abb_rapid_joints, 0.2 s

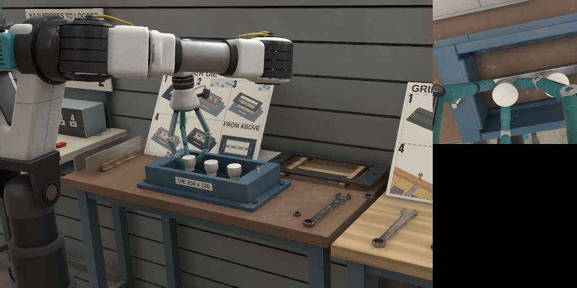R joints 78 44 -90 122 78 -87 -145, 490 -112 922, 0 0 -100, -73 -68 0, 35, tips 0 -23 200, 21 11 200, -21 14 200. Torso joints 412. Base. Camera -872 -963 1467, 83 47 -30, 47 -88 -6
MoveAbsJ [78.1,44.0,-89.8,122.1,77.5,-87.3,-144.6], vmax, fine, tool0;
g_MoveTo 35.4;
Set_thumb [0.0,-23.4,199.8];
Set_index [21.1,10.7,199.7];
Set_middle [-21.2,13.6,199.5];
Set_torso [411.6];
Set_base [0.0,0.0,0.0];

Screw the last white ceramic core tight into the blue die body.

MoveAbsJ [76.8,43.9,-88.3,122.0,77.1,-88.3,-112.4], vmax, fine, tool0;
g_MoveTo 17.9;
Set_thumb [0.0,-16.1,197.1];
Set_index [10.0,5.7,196.1];
Set_middle [-9.1,5.5,196.0];
Set_base [0.0,0.1,0.0];
